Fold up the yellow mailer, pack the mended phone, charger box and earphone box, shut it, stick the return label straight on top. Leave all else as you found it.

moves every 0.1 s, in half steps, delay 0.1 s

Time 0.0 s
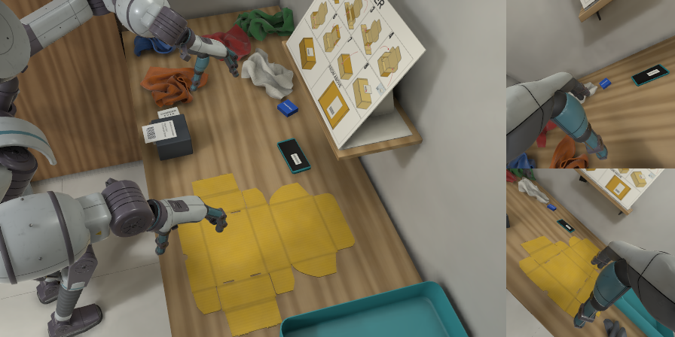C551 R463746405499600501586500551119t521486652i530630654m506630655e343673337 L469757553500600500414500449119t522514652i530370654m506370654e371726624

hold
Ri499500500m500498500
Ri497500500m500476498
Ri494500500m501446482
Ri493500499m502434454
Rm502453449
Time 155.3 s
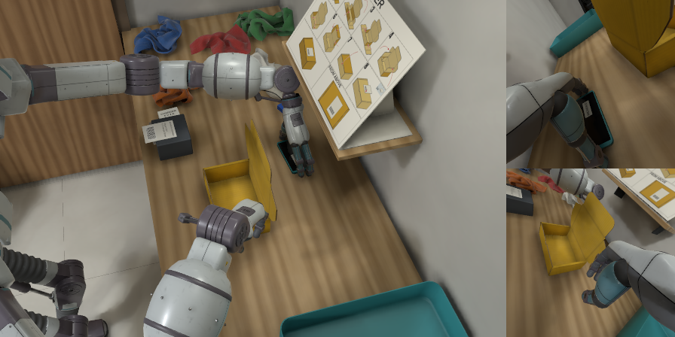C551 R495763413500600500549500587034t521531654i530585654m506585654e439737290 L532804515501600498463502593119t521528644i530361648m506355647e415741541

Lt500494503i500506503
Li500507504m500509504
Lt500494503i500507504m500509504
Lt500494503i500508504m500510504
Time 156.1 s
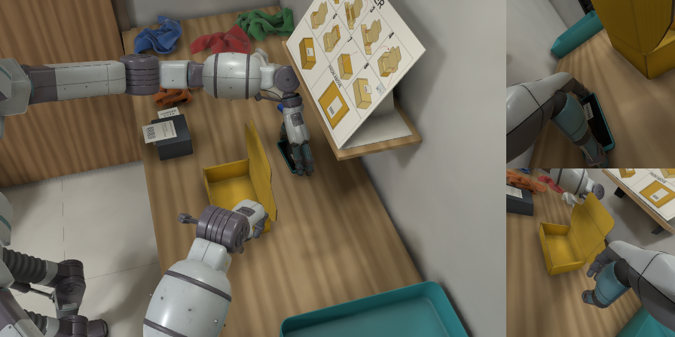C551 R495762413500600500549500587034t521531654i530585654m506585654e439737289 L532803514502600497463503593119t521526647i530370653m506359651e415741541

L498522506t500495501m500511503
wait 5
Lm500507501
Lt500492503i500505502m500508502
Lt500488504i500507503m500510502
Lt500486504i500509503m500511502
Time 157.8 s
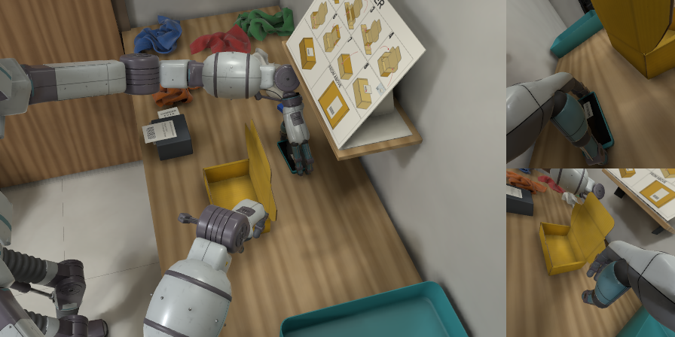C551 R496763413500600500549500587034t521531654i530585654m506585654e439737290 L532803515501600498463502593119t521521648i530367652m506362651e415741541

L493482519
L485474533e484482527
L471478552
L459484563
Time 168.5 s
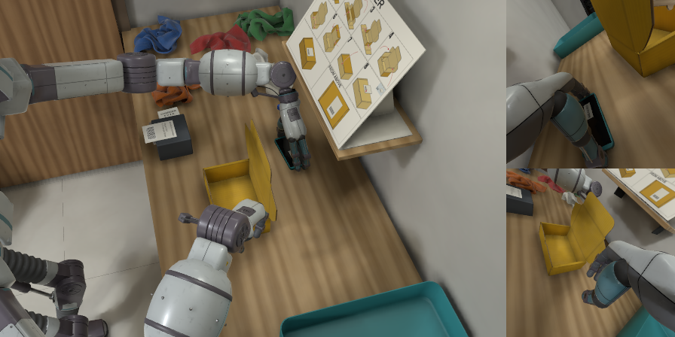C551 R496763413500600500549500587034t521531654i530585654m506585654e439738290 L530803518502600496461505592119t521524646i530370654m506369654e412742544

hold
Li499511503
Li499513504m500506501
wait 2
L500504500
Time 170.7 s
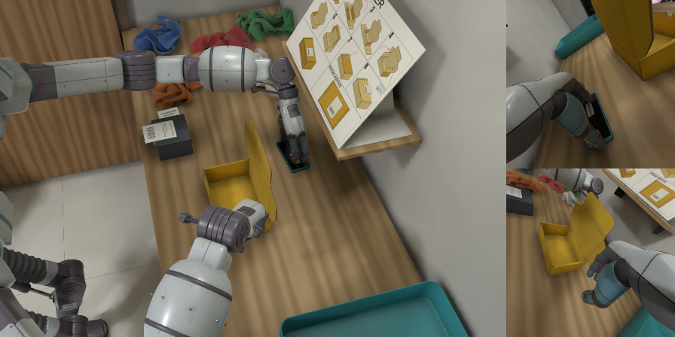C551 R496763413500600500549500587034t521531654i530585654m506585654e439738290 L529799519502600496461504592084t521496656i529396655m506388654e412741545

Lt501493499i500504500m500504500
Lm500504500
Lt500494499i500504499m500504499
Lt500493499i500506499m500506499
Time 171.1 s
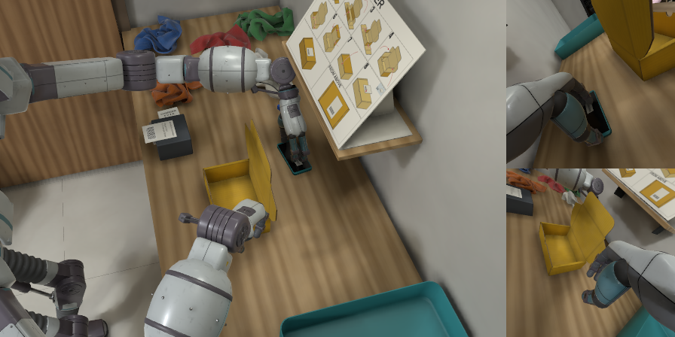C551 R496763413500600500549500587034t521531654i530585654m506585654e439738290 L529799519502600496461504592073t522490655i529400655m506393654e412741545

Lt500492499i500506499m500506500
Lt501491499i500507499m500507500
Lt501490499i500508499m500508500
hold
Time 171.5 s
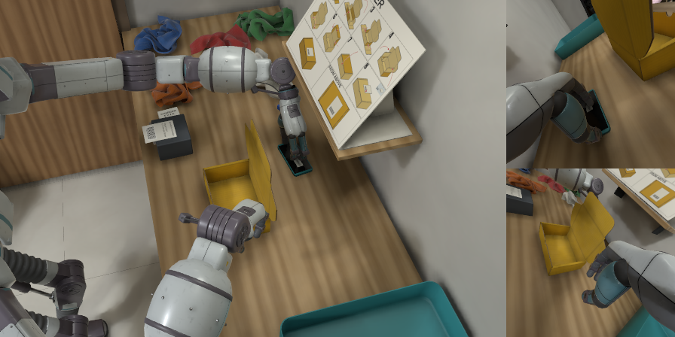C551 R496763413500600500549500587034t521531654i530585654m506585654e439738290 L529799519502600496461505592057t522482654i529408654m506401654e412741545

hold
hold
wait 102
Lt500504500i500495501m500496500
L501500498t499522500i500474501m500479500
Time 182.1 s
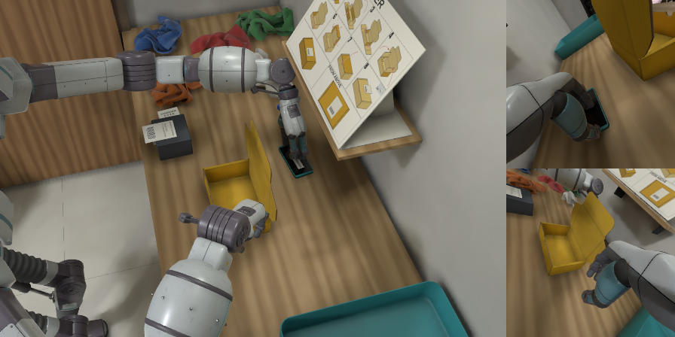C551 R496763413500600500549500587034t521531654i530585654m506585654e439738290 L529799518502600496461505592047t522476653i529412653m506405654e412741545

L501498498t499543495i500455496m500462496
L502498499t500545491i500454491m500459493
L504498495t499529490i500469490
L505498491500498500500t499513493m500486495
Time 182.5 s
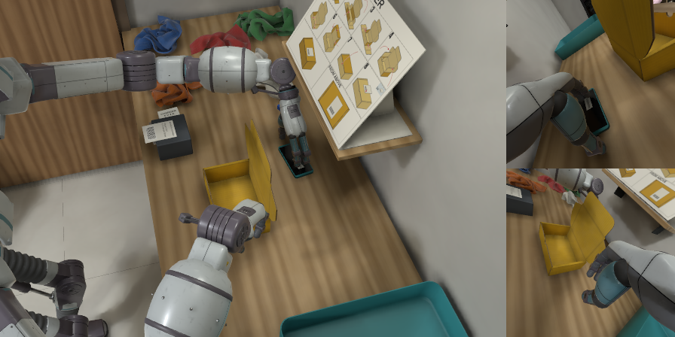C551 R496763413500600500549500587034t521531654i530585654m506585654e439738290 L530799518502600496461505592119t522515650i529369651m506369651e412741545

L505498491
L504498493t501502498
L502500494t501501499m500499499
L502500494
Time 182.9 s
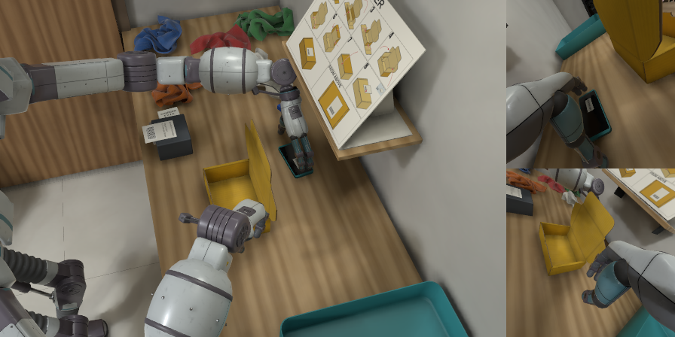C551 R496763413500600500549500587034t521531654i530585654m506585654e439738290 L531799516502600496461505592119t521528643i530355644m506355646e413741544

L502502494t500501500
L504500493
hold
L504500495
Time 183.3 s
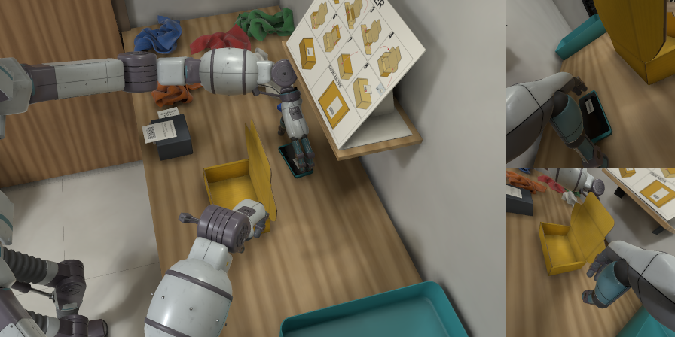C551 R496763413500600500549500587034t521531654i530585654m506585654e439738290 L531799515502600496461505592119t522528643i530355644m506355645e413741544

L502500494
L502500492
L502500494
L504502495
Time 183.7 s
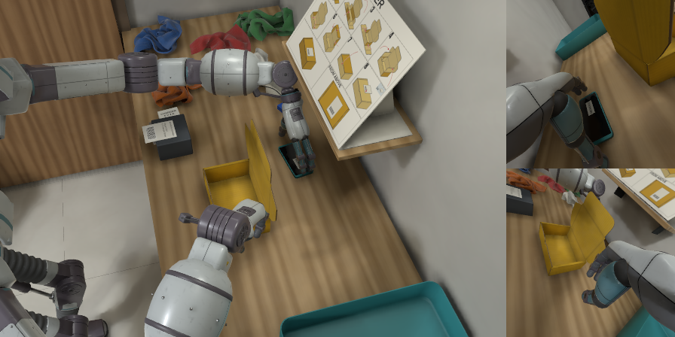C551 R496763413500600500549500587034t521531654i530585654m506585654e439738290 L531799514502600496461505592119t522528643i530355644m506355645e413742543

L504502495
L502500494
L502500494
L502500494
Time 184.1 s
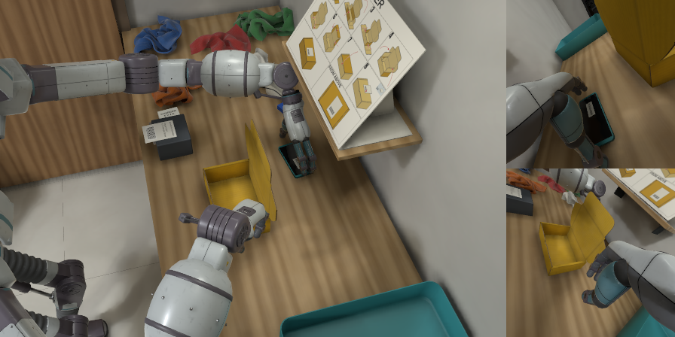C551 R496763413500600500549500587034t521531654i530585654m506585654e439738290 L532799513502600496461505592119t522528643i530355644m506355645e414742543

L504500495
L504500495
L504500495
L502500494
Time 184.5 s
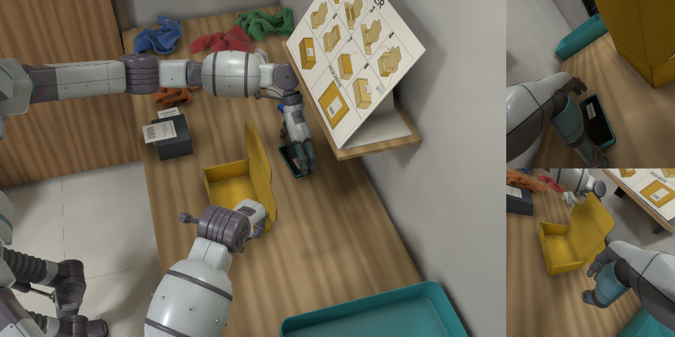C551 R496763413500600500549500587034t521531654i530585654m506585654e439738290 L533799512502600496461505592119t522528643i530355644m506355645e414742542

hold
hold
hold
L501508496
L502516494
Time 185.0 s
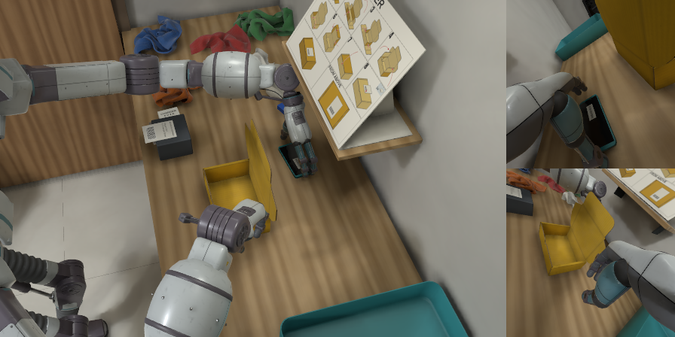C551 R496763413500600500549500587034t521531654i530585654m506585654e439738290 L533799511502600496461505592119t522528643i530355644m506355645e415742542

L502520492502500501500
L502518492
L502512494
hold
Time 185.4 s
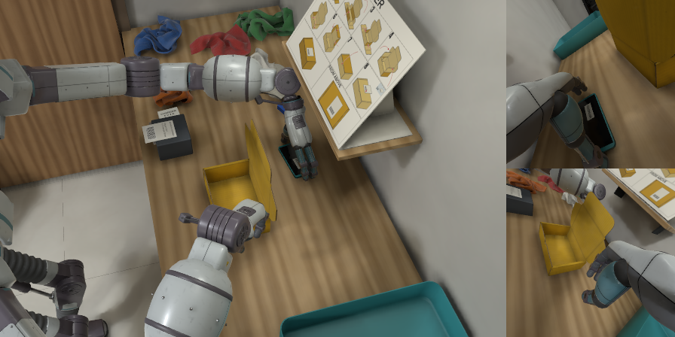C551 R496763413500600500549500587034t521531654i530585654m506585654e439738290 L533803510502600496461504592119t522528643i530355644m506355645e415743540

hold
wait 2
Lt500499501i500503501m500502501
Lt500495503i500506504m500505503
Lt500495503m500505503
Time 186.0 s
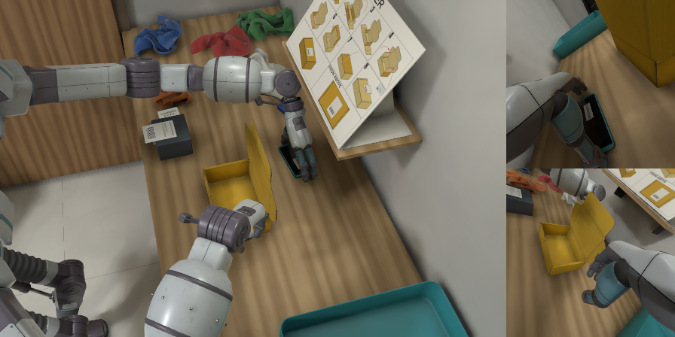C551 R496763413500600500549500587034t521531654i530585654m506585654e439738290 L533803509502600496461504592119t522528643i530356645m506355645e415743540

Lt500497502i500504503m500504503
Lt500503498i500505503m500504503
Lt500503498i500505503m500504503
Li500505503m500505503
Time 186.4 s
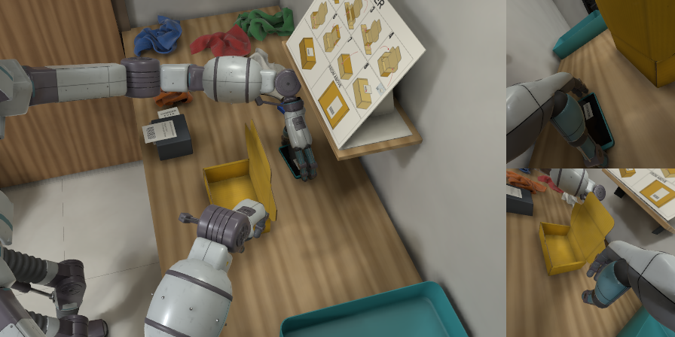C551 R496763413500600500549500587034t521531654i530585654m506585654e439738290 L533803509502600496461504592119t521525645i529362649m506361649e415743540

Li500505503m500505503
Li501505503m500505503
Li500506503m500505502
Li500506502m500506501
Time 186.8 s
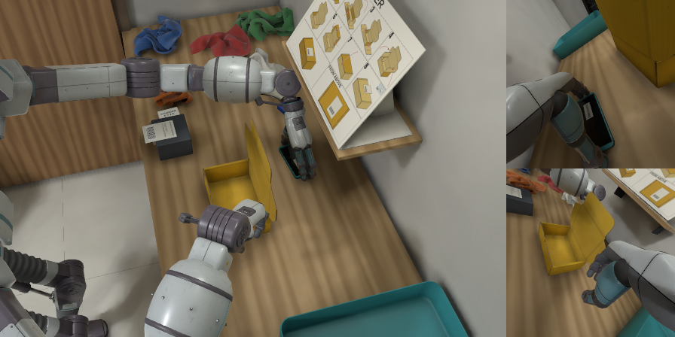C551 R496763413500600500549500587034t521531654i530585654m506585654e439738290 L533803509502600496461504592119t521527644i530368653m506366653e415743540

Li500501500m500506501
Li500498499
hold
Li500497499
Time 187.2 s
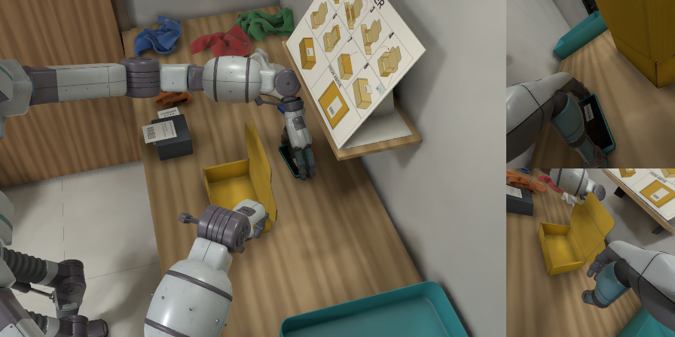C551 R496763413500600500549500587034t521531654i530585654m506585654e439738289 L533803509502600496461505592119t521528643i530371654m506370654e415743540

Lm500506500
hold
Lt500501499m500506501
Lt500499500i500502501m500502501
Lt500496502i500504501m500503501
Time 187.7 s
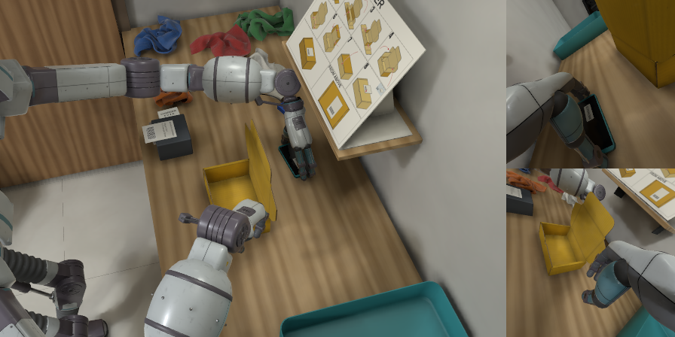C551 R496763413500600500549500587034t521531654i530585654m506585654e439738290 L533803509502600496461505592119t522529643i530368653m506373654e415743540

hold
hold
Lt500496502i500502501m500506501
hold
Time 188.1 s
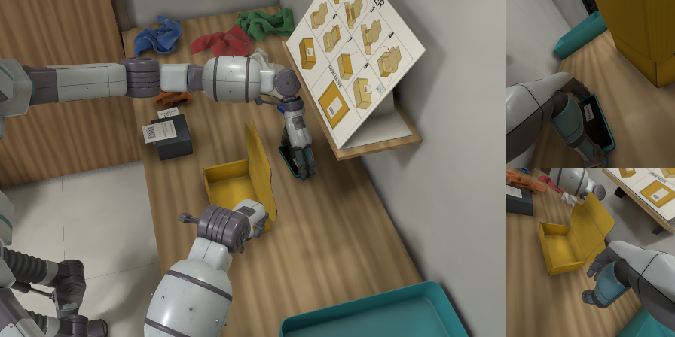C551 R496763413500600500549500587034t521531654i530585654m506585654e439738290 L533803509502600496461505592119t522526644i530372653m506372654e415743540

Li500503501
L500506500t499498501
L500512500
L500522500
L500530500
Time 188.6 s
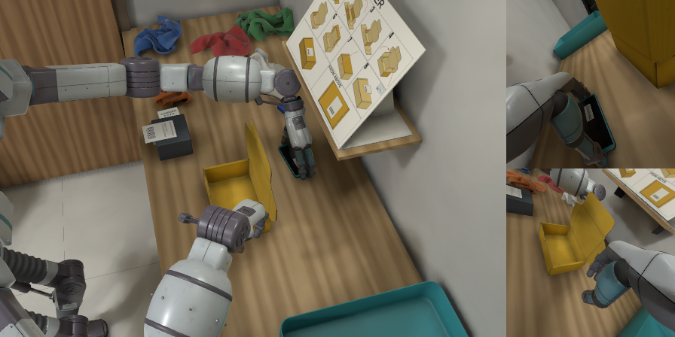C551 R496763413500600500549500587034t521531654i530585654m506585654e439738290 L533803509502600496461504592119t522526645i530373654m506373654e415743540

L499536502
L499536502t500495502m500504501
hold
hold
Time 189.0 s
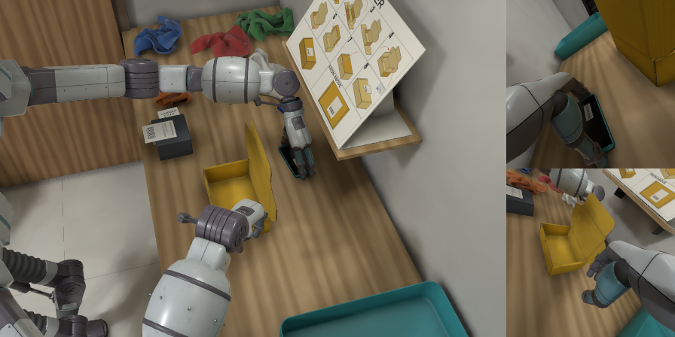C551 R495762413501600500549500587034t521531654i530585654m506585654e439738290 L533803509504600495461506592119t521527644i530372654m506372653e415744539

L504506501500500500500
hold
hold
hold
